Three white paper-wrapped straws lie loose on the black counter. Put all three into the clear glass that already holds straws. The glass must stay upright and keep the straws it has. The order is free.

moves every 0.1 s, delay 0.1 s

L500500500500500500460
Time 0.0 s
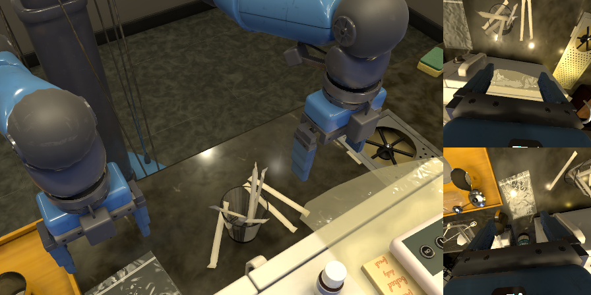C549 R462626315500600500586500551094e411591372 L540618346500600500586500551094e500580412

L499503505498500499460
L498507514495499497460
L500513524493498495500
L503517531491497493460
L506521537490497493460
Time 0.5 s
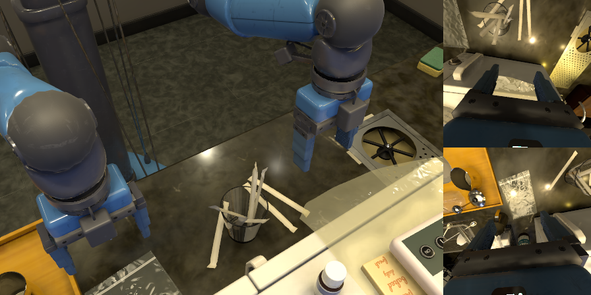C549 R462626315500600500586500551094e411591372 L540622353506599492585499553067e497589419

L507523540490497493465
L505525540490498492500
L503527540489498492500
L499529537488497492500
L494531535488497491500
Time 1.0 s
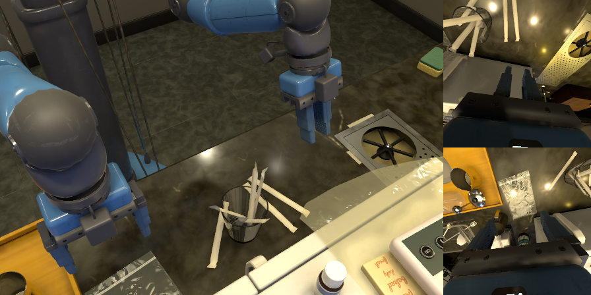C549 R462626315500600500586500551094e411591372 L542636375521594472582499558025e485609446

L487531529488496490500
L479531520487496490500
L473532510486497490500
L470533500486497491500
L470535491489497493500
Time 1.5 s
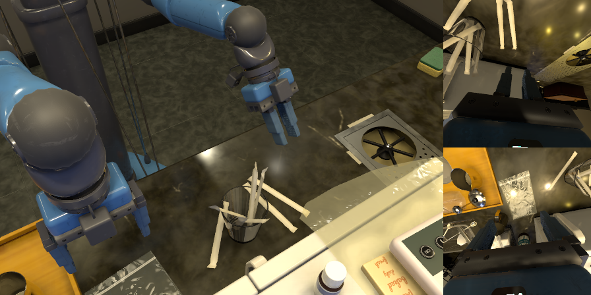C549 R462626315500600500586500551094e411591372 L532653386540579453577499563025e463617475

R500500500 L473537485494498495500
L480537483497500498500
L489535483
L495530487
L500522492
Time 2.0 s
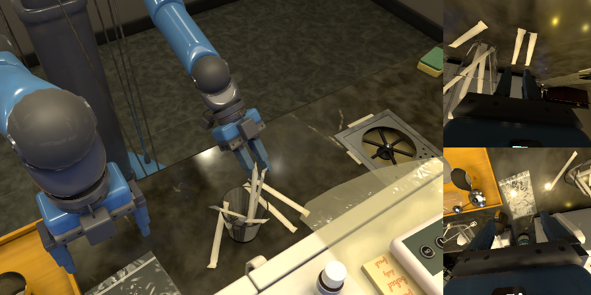C549 R462626315500600500586500551094e411591372 L521675378545572447576500565025e460616479

L501512497
L500504499
L500500500
hold
hold
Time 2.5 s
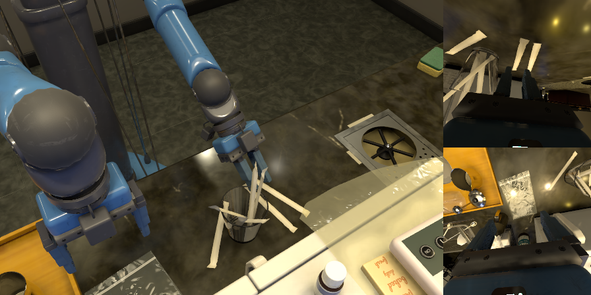C549 R462626315500600500586500551094e411591372 L521678377545572447576500565025e461617478

L501506498
L504515495
L505519494
L504518495500500500497
L503514496
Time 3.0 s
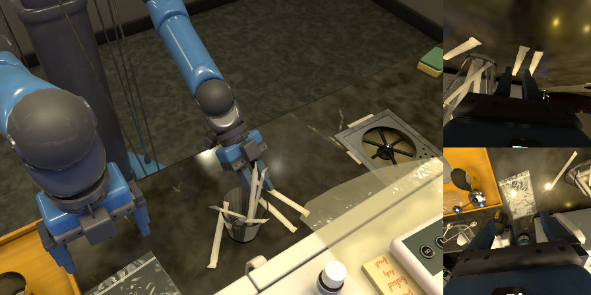C549 R462626315500600500586500551094e411591372 L523684374545572447576500565025e463617474

L502509498
L501505499500500500497
hold
L500501500500500500497
hold
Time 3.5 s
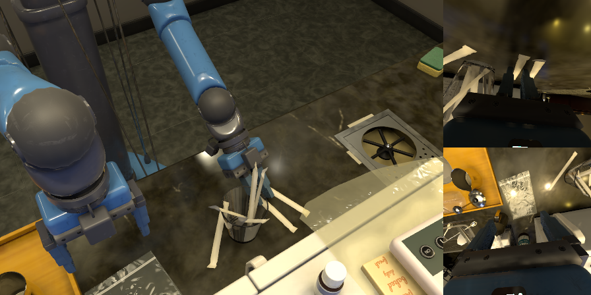C549 R461626315500600500586500551094e411591372 L524688374545572447576500565017e464616471

L500501500501500500497
hold
L499501500500500500497
hold
hold
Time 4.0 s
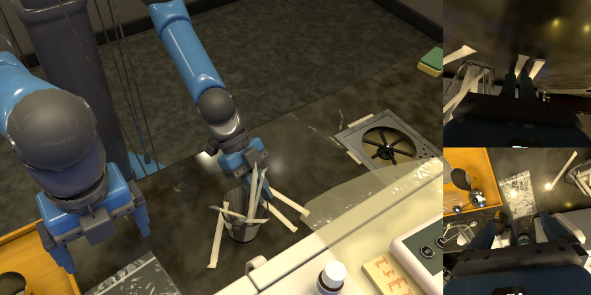C549 R462626315500600500586500551094e411591372 L524688373546572447576500565013e464616471

hold
L499490502
L500477505
L503465508
L505459510501501500500
L508459511505505498500
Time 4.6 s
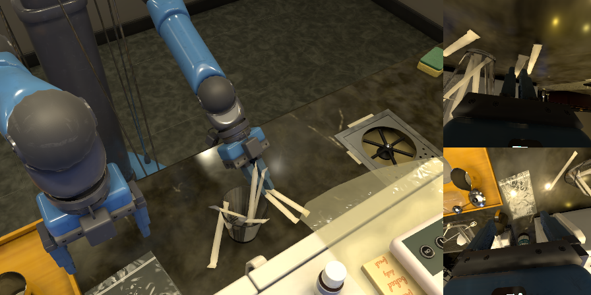C549 R462626315500600500586500551094e411591372 L524679375545572447576500565013e462617475

L509462510509509496500
L508470508511511495500
L507478505512512495500
L506482504513512495500
L504483503513512495500
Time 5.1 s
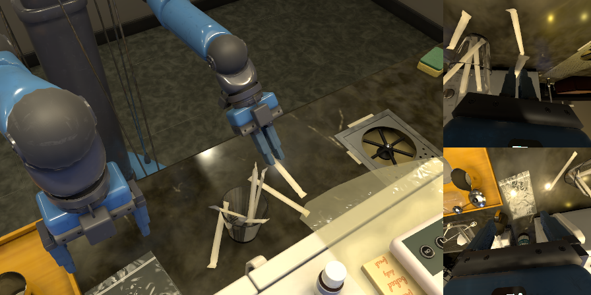C549 R462626315500600500586500551094e411591372 L528660380542577452585485550013e461617476

L504483502513513495500
L504482502513513495500
L503482501512512495500
L502483500512512495500
L502484498513512494500
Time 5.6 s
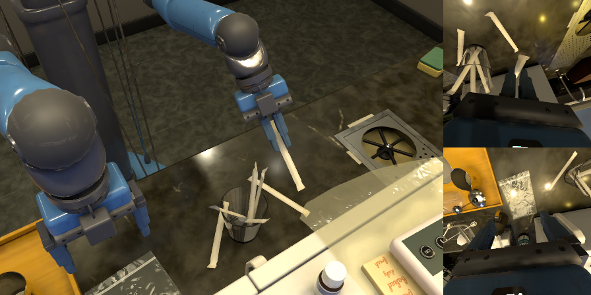C549 R462626315500600500586500551094e411591372 L530651382539584462592467522013e465616470

L501484497513513494500
L500484496513513495500
L499484496512512495500
L499485495512512495500
L498486494513512495500
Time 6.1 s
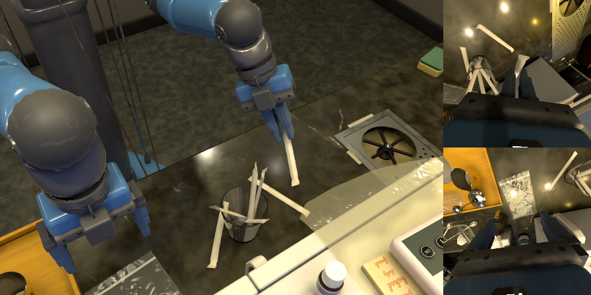C549 R462626315500600500586500551094e411591372 L531642380540588474589456491013e470615462

L497486493513512495500
L496486492513513495500
L495487491513513495500
L494488490512512495500
L494488490512512495500
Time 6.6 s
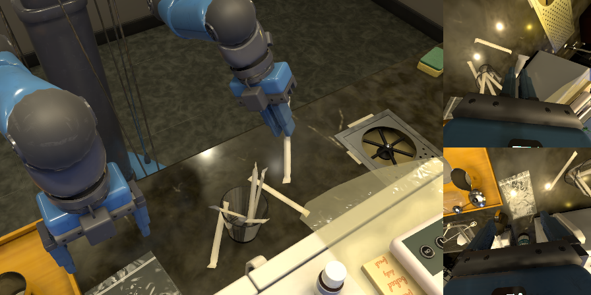C549 R462626315500600500586500551094e411591372 L529634376544589486579455458013e473613452

L494489490512513495500
L493491489513513495500
L493492488513512495500
L492493488512512495500
L492494488512513495500
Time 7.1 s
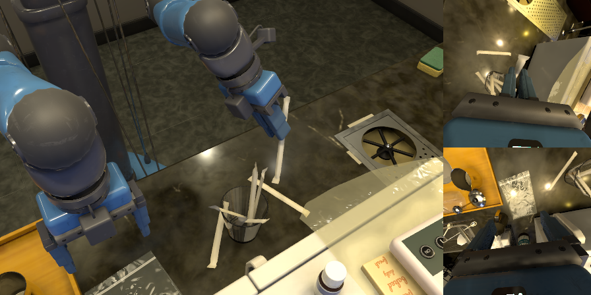C549 R462626315500600500586500551094e411591372 L525629370550587496561461431013e473610442

L492495488512513495500
L492496488512512494500
L492498488512512494500
L492501489513513495500
L493502490513513495500
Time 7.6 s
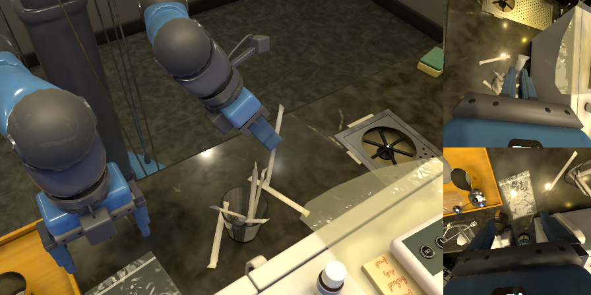C549 R462626315500600500586500551094e411591372 L521627363558581503539475411013e471607435

L493504491512512495500
L493507492511511496500
L494510493509510496500
L496513495506507497500
L497515497504504498500
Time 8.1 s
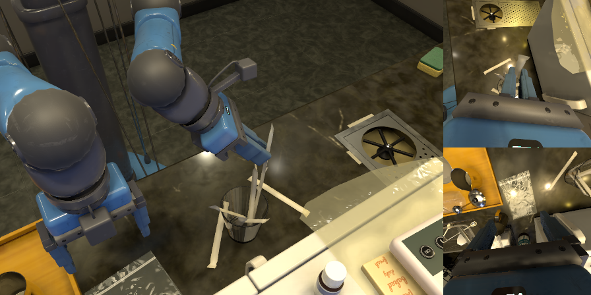C549 R462626315500600500586500551094e411591372 L517630358566575506516494402013e468605431

L499509499502502499500
L500503500
L500500500
hold
hold
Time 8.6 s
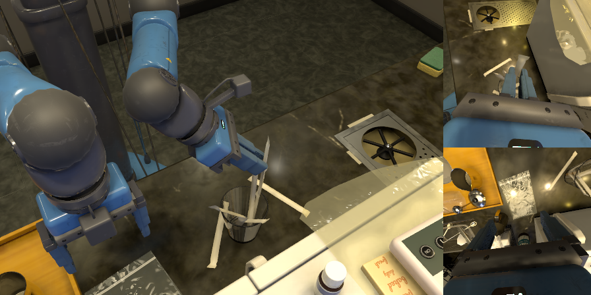C549 R462626315500600500586500551094e411591372 L517634357568573507512498401013e468605431

hold
L499509500
L499519500
L498528500
L498533499
L498536499
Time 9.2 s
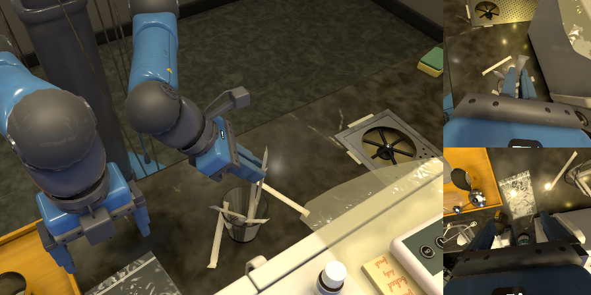C549 R462626315500600500586500551094e411591372 L516642357568573507512498401013e467606432

L497535499
L497531499
L498525499
L499519500
L499514500500500501513
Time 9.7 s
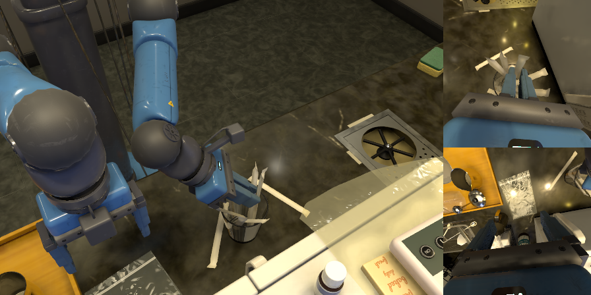C549 R462626315500600500586500551094e411591372 L515660356568573507513498401013e467605431

L499507500
hold
hold
hold
hold
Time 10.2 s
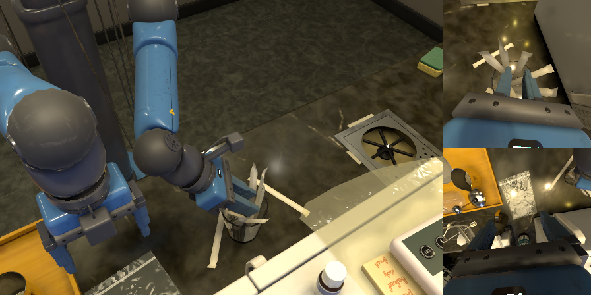C549 R462626315500600500586500551094e411591372 L515664356567574507513498401026e467604430

hold
hold
L498489500500503499500
L496478499500505499500
L497468499500509500500
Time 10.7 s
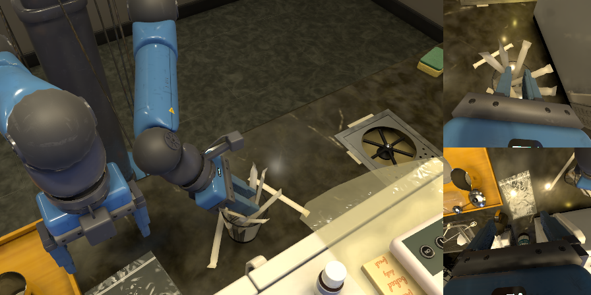C549 R462626315500600500586500551094e411591372 L515662356568573506511498401026e467605431

L502462500500513500500
L508464505500515499500
L513470509501516499500
L515478516501517499500
L513486523500518499500
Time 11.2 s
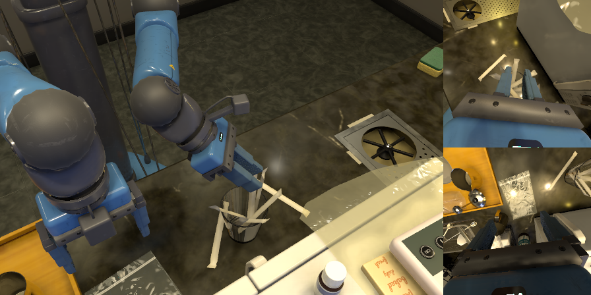C549 R461626315500600500586500551094e411591372 L517644357568573489486498401026e467610442

L508495531500518499500
L503503537500517499500
L498513540500517499500
L494521540501516499500
L492529536501515499500
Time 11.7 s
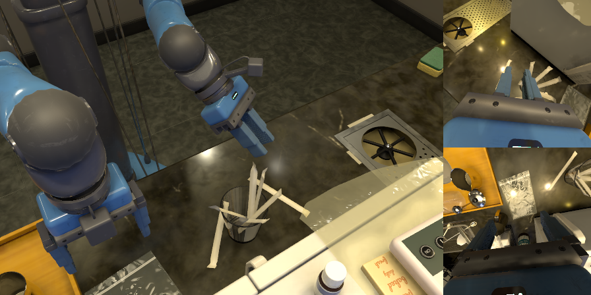C549 R462626315500600500586500551094e411591372 L520644377560572466451499413026e462617476

L493536530500513499500
L496543521500508499500
L500547513500504500500
L503544506500502500500
L505537500
